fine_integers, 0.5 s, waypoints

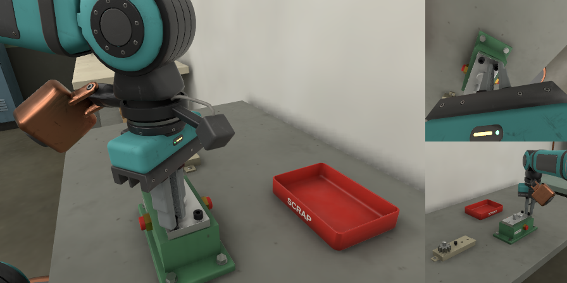R 380 -353 93, 0 1 -100, -88 -48 -1, 11. Camera 279 -635 323, 47 78 -42, 84 -54 -7
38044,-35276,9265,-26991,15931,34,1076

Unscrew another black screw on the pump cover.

38110,-35254,9244,-27201,15693,-42,2576
